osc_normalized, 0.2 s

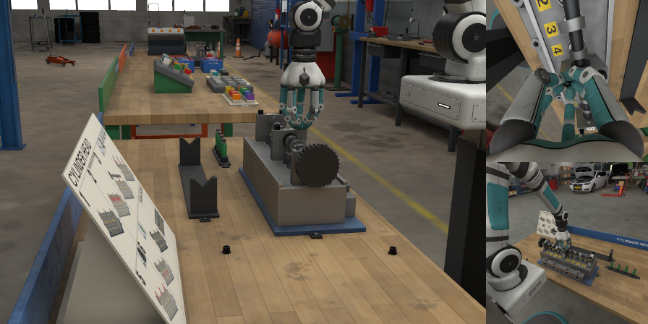R 452 -22 191, 0 0 -100, 38 -93 0, 13, tips 0 -13 146, 11 -11 146, 12 9 145, -3 15 146, -14 -1 147. Base. Camera 825 1315 466, -16 -95 -26, -99 17 1

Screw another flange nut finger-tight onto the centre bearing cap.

[0.003, 0.000, 0.004, 0.000, 0.000, 0.000, 0.74, 0.000, -0.026, 0.010, 0.046, 0.013, 0.010, 0.004, 0.027, 0.007, -0.040, 0.022, 0.008, -0.041, -0.026, 0.002, 0.000, 0.000, 0.000]
